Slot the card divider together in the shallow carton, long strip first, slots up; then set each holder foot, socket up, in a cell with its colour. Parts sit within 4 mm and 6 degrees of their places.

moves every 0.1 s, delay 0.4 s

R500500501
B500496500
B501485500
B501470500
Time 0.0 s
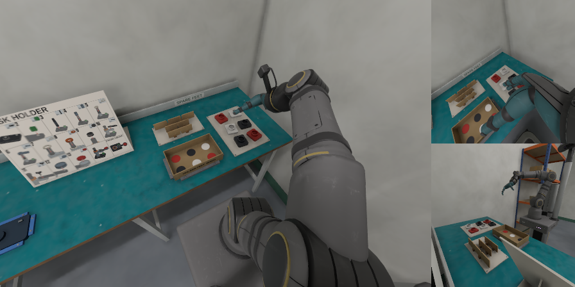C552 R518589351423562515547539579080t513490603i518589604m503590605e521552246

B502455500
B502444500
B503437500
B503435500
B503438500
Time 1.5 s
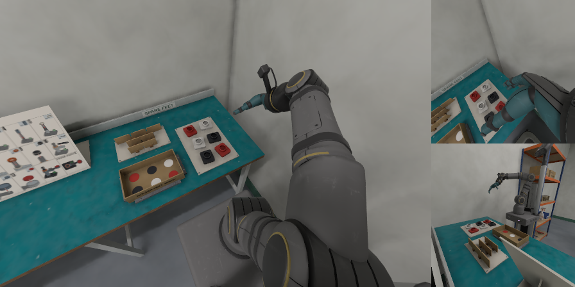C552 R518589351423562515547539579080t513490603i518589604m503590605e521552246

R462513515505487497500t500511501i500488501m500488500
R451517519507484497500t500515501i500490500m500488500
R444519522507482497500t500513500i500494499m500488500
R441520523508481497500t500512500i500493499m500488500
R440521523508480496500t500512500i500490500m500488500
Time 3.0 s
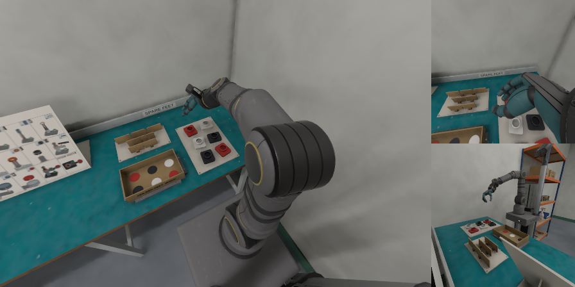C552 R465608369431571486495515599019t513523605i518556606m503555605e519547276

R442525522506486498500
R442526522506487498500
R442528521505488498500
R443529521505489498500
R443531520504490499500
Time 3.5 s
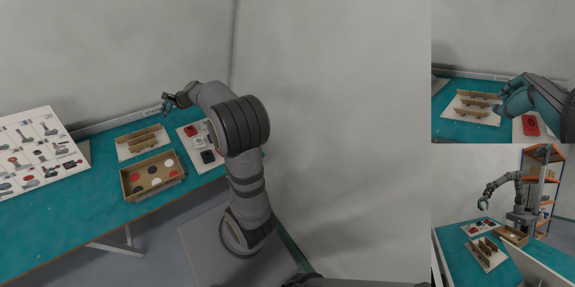C552 R440619378439576477473507596017t513525604i518554606m503554605e506552295

R445533520504492499500
R447535520503495500500
R450538519
R455541518
R465540513
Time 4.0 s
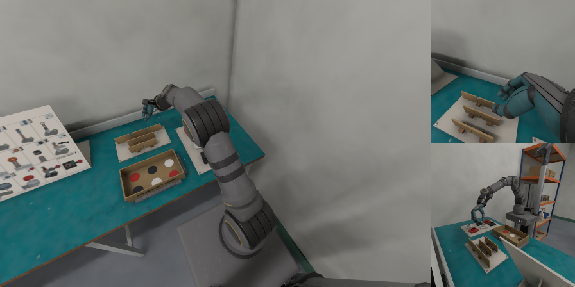C552 R416632386446579472456502590017t513524604i518554606m503554605e492566311

R476536509
R488523505
hold
R500502501
hold
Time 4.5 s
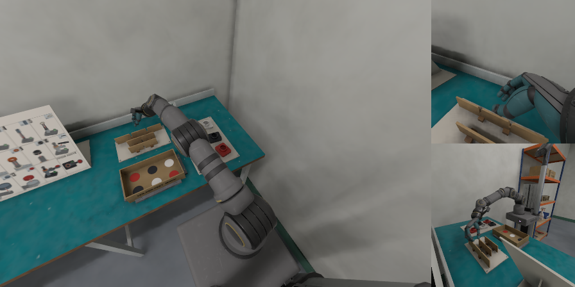C552 R397648393447580471453501588017t513524604i518554606m503554605e479591321

hold
hold
hold
hold
R501498500
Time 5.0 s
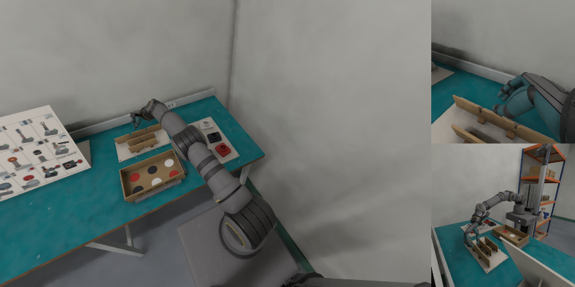C552 R395653394447580472454500589017t513524604i518554606m503554605e478598323

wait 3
R507507497
R512515493
R512524492
R507526494
R503520498500499499500
R501511500
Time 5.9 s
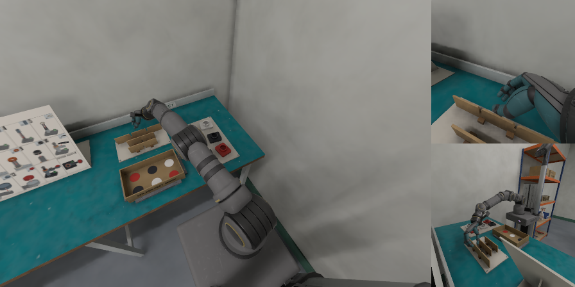C552 R395653394447580472454500589017t513524604i518554606m503554605e478597323

hold
Rt500502500i500496500m500497500
Rt500504500i500494500m500495500
Rt500504500i500493500m500495500
Rt500504500i500493499m500495499
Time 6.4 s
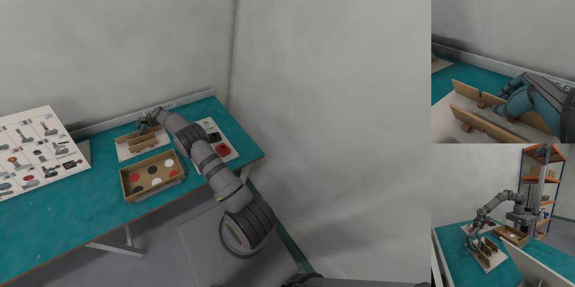C552 R398662392447580472453500588017t513524604i518554606m503554605e480597323

Rt500504500i500493499m500495500
Rt500504500m500495500
Rt500504500m500495500
Rt500501500m500500499
Rt501505498i500496498m500500499
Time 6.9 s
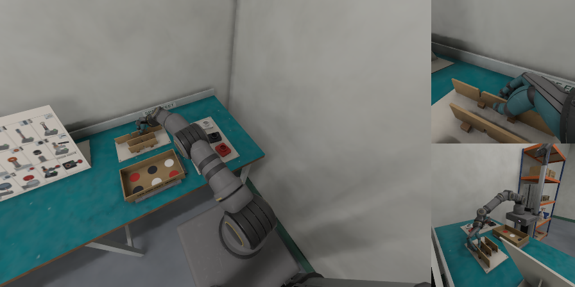C552 R398662392447580472453500588007t513528604i518547606m503549605e479597324

Rt501507497i499495498m500499499
Rt501508497i499495498m500498499
hold
Rt500506498i500494498
hold
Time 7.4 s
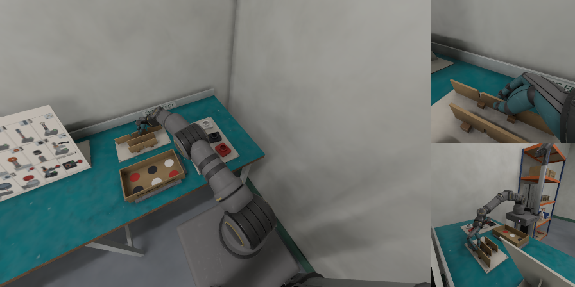C552 R398662392447580472453500588001t513530605i518543605m503545605e479597324

hold
R500495500
R500489500
R501477500
R502467498
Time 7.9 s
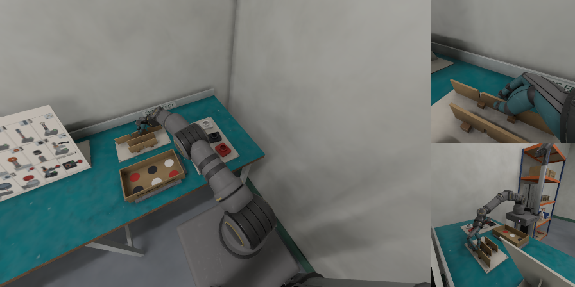C552 R398662392447580472453500588001t513531604i518543605m503545605e479597324

R507459489501499500500
R512458477500497501500
R520468463500495501500e519444480
R526482452500494500500
R529494445500493500500
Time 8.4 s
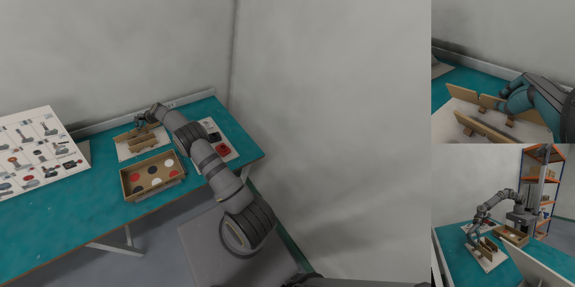C552 R398654391447580472453500588001t512531604i518543605m503545605e480593322

R531499442500493499500
R531500442499493500500
R531500441499493500500
R530501442499493500500
R530501442500493500500
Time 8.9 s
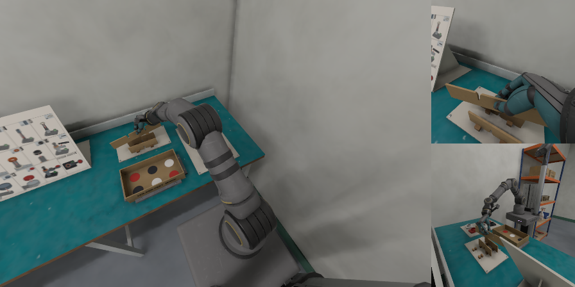C552 R407644374449580469447499585001t512531604i518543605m503545605e488572315

R530503443500493499500
R529505445500493500500t502507498
R524509455499494500500
R518511466499495500500
R510509481
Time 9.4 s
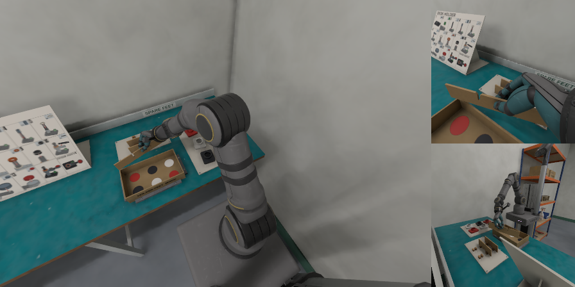C552 R420645349452580464440499580001t512531604i518543605m503545605e500558306

R505505491
hold
hold
hold
hold
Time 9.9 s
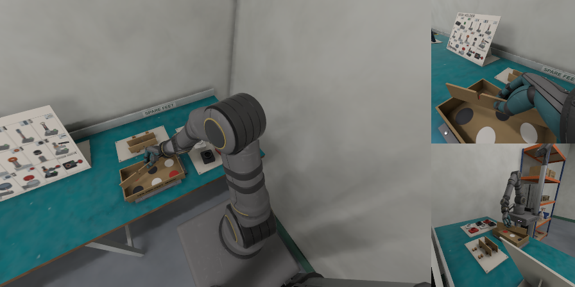C552 R428648333455580461434499575001t513531604i518543605m503545605e505553298

hold
R500500501
R500501501
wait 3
R502501502498505500500
R503504504497509499500
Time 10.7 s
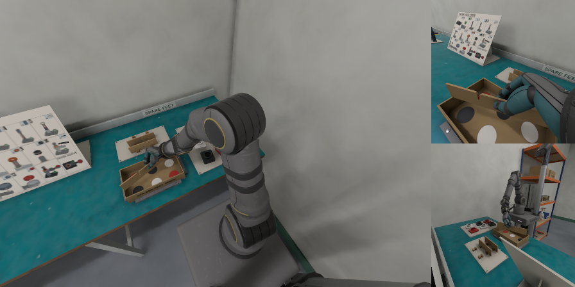C552 R428648333455580461434500575001t513531604i518543605m503545605e505553298

R503507504497509499500
R502509503498506500500
R501511501499505500500
R501511500500506500500
R501512499500510500500
R501513499500513500500
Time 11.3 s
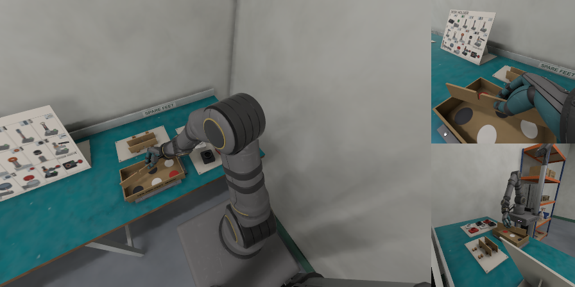C552 R428650334452579462440502580001t513531604i518543605m503545605e505553298

R501516499500515500500
R502517500500514500500
R502518500500511500500
R502516501500507500500
R501513501
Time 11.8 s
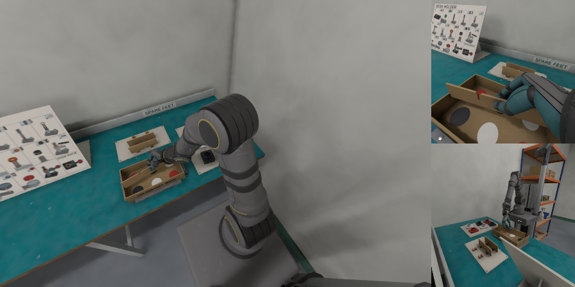C552 R428654334448579467449502586001t513531604i518543605m503545605e502554299

R500509501
hold
hold
hold
Rt500505499i499496499
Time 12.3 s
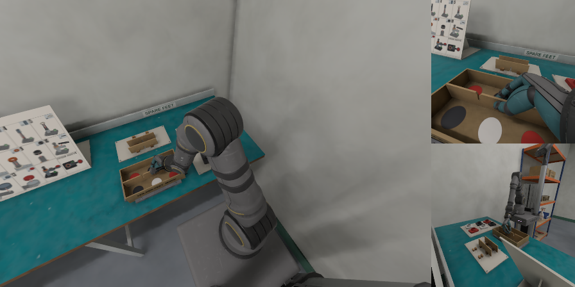C552 R429662334444579475462503592001t513531604i518543605m503545605e496556300

Rt500502500i500499500m500499500
Rt500499500i500501500m500501500
Rt500499500i500502500m500502500
Rt500498500m500503500
Rt500497500i500503500m500503500
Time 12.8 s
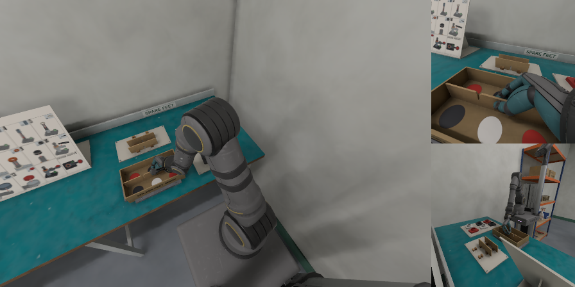C552 R429663334444579475462502593001t513530604i518543606m503545605e495557300

Rt500496500i500503500m500504500
Rt500498500i500507500m500504500
hold
hold
hold
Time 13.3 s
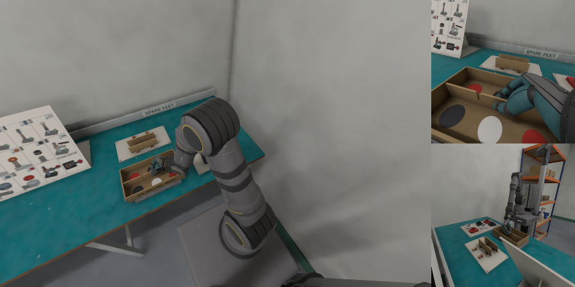C552 R429663334444579475462503593007t513528604i518546606m503548605e495557300

hold
R501488500
R500477502t500499500i500502500m500502501
R497468510501500501500
R493468520502499502500
R487474531504498505500t500499500m500501500
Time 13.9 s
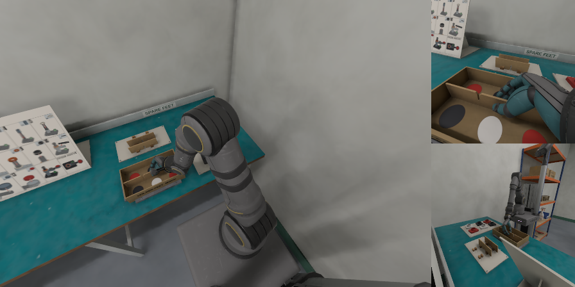C552 R429663334444579475462503593013t513526605i518552606m503552605e495557300

R484481540505498506500
R481490546505498506500
R480495550504498504500
R479498551503498501500
R479499552501498499500e500525536
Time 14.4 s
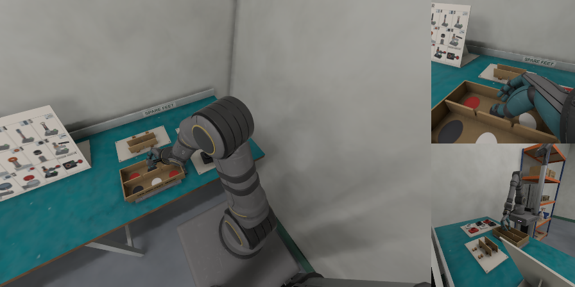C552 R427652339442578476461500592016t513525604i518554606m503553606e500554297

R479501549500497497500
R480501548499498497500
R481501548499498496500e493530528
R482503548499499496500
R484507541498498495500
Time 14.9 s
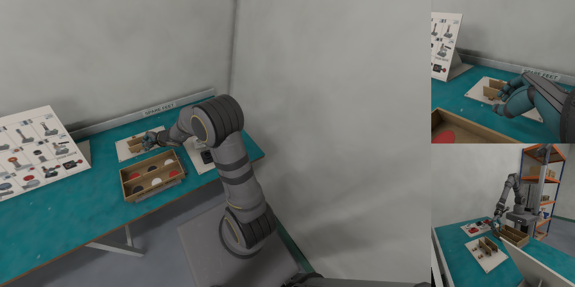C552 R418649359440577478458493591016t513525604i518554606m503554605e498561309

R486511531498498495500
R491510519
hold
hold
R501500501
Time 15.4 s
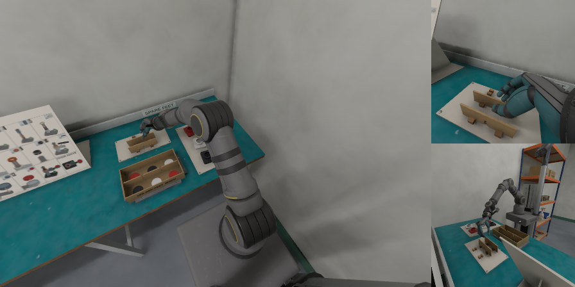C552 R410651379445580474455498589016t513525604i518554606m503554605e493573320

hold
hold
R500505500
R500513500
R500521500
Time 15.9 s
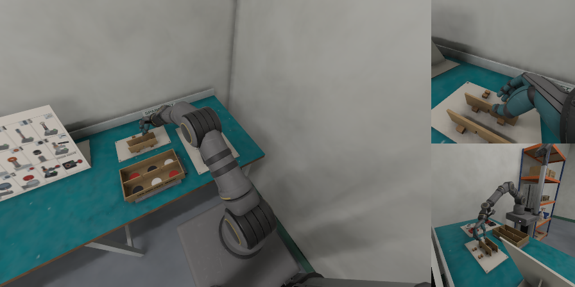C552 R407653384448581473454500589016t513525604i518554606m503554605e488579321

R501523501
R501518501
hold
hold
Rt500501500i500498500m500498500
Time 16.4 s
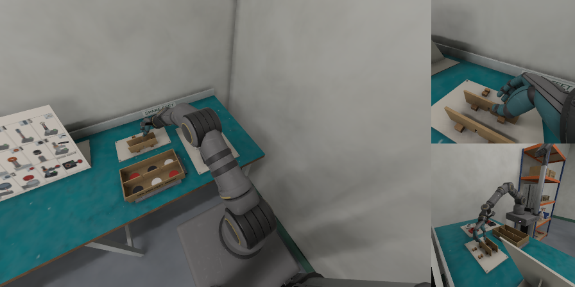C552 R407657384448581473454500589016t513525604i518554606m503554605e488581322

Rt500505500i500494500m500495500
R500500500m500495500
Rt500505500i500493500m500494500
Rt500505500i500493500m500494500
Rt500504500i500494500m500494500
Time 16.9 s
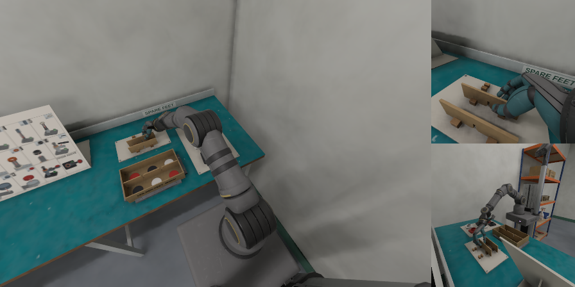C552 R407662384448581473454500589016t513525604i518554606m503554605e488584324

Rt500505500i500495499m500495500
Rt500503499m500499499
Rt501508497i499494498m500499498
hold
Rt501509497i499493497m500496498
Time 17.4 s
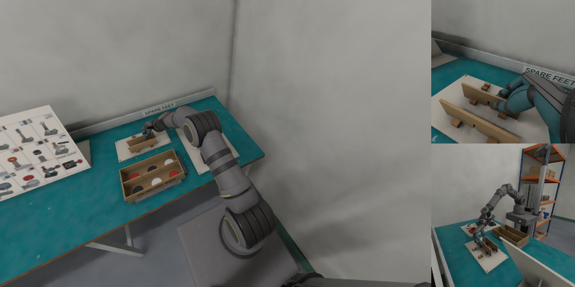C552 R407662384448581473454500589002t513531605i518545606m503545606e488584324

hold
hold
R501496500
R501490500
R501477499
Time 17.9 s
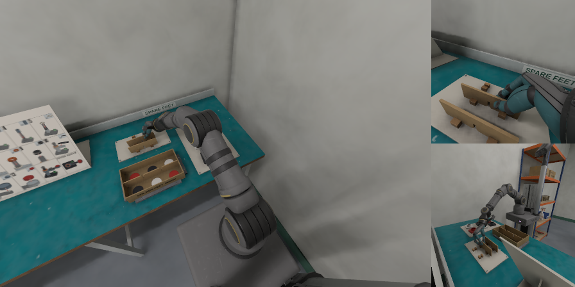C552 R407662384448581473454500589000t513532605i518544606m503545605e488584324

R501464499500501500500
R504458494500505499500
R509461486499511498500
R515471477499517498500
R520482470499521499500
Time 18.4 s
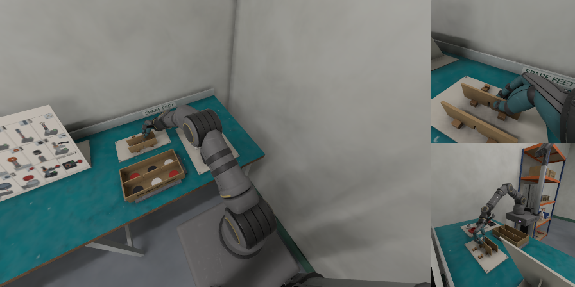C552 R407659384448581473454500589000t513531605i518543606m503544605e488582323

R524492466499523499500
R526498464499524498500e529472483
R526501462499524498500
R525501462500524498500
R524501462501524499500
